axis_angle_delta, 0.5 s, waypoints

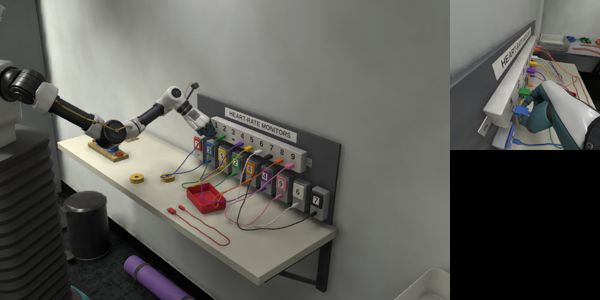R 492 -670 1063, 49 -26 -83, -49 -87 -2, 5, tips 14 33 124, 15 60 126, 7 46 63, -10 43 56, -22 42 51. Base. Camera -1256 -1431 1829, 85 34 -41, 37 -93 1

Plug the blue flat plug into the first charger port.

position: 0.6 -0.2 0.1; rotation: 0.60 0.30 -0.75 3.7; gripper: 0.0; thumb: 0.7 3.0 -1.3; index: 0.6 -3.1 -1.5; middle: 0.0 -0.1 0.0; ring: 0.0 0.0 0.0; little: 0.0 -0.1 0.1
base: 0.0 0.0 0.0
